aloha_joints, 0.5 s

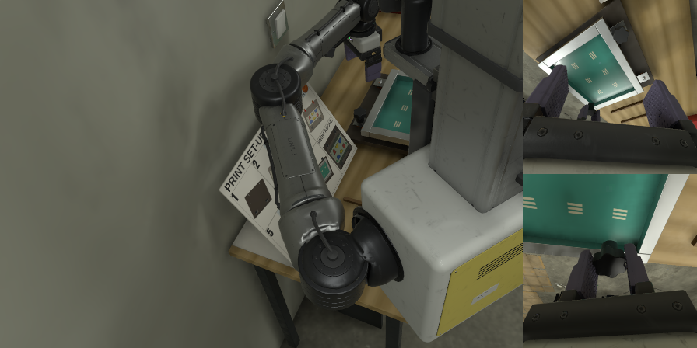R joints 65 66 -68 104 80 -91 -17, 489 -399 139, 0 0 -100, 80 -60 0, 35. L joints 99 -11 -91 59 99 -92 154, 539 -162 271, 0 0 -100, 99 -11 0, 94. Torso joints 318. Base. Camera -281 374 1041, 64 -15 -75, -44 -87 -20
[1.720, -0.191, -1.596, 1.028, 1.725, -1.599, 2.680, 1.00, 1.130, 1.150, -1.186, 1.811, 1.397, -1.590, -0.302, 0.38, 0.318, 0.000, 0.000, 0.000]

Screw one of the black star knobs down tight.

[1.563, -0.229, -1.688, 0.910, 1.637, -1.474, 2.597, 0.51, 1.196, 0.939, -1.202, 1.574, 1.357, -1.634, -0.531, 0.27, 0.314, 0.000, 0.000, 0.000]
